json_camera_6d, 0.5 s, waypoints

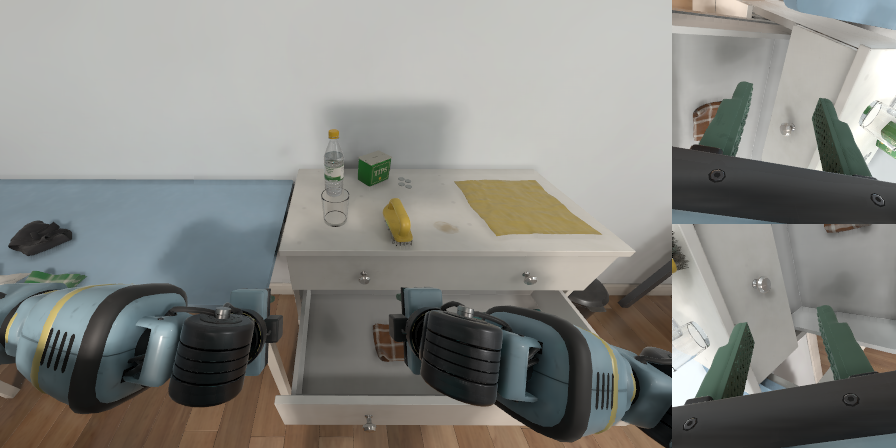R 125 166 465, -1 17 99, 1 99 -17, 51. L -127 169 467, 0 17 99, 0 -99 17, 49. Base. Head 0 40. Camera 1339, 0 -77 -64
{"right": {"position": [0.125, 0.166, 0.465], "rotation": [1.000, -0.007, 0.012, 0.009, 0.986, -0.167], "gripper": 0.051}, "left": {"position": [-0.127, 0.169, 0.467], "rotation": [-1.000, 0.000, -0.004, -0.001, -0.986, 0.168], "gripper": 0.049}, "base": [0.000, 0.000, 0.000], "head": [0.001, 0.698]}

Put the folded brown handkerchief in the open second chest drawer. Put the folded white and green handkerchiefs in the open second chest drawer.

{"right": {"position": [0.124, 0.166, 0.465], "rotation": [1.000, -0.007, 0.012, 0.009, 0.986, -0.167], "gripper": 0.051}, "left": {"position": [-0.127, 0.169, 0.468], "rotation": [-1.000, 0.000, -0.004, -0.001, -0.986, 0.169], "gripper": 0.049}, "base": [0.000, 0.085, 0.002], "head": [0.000, 0.698]}
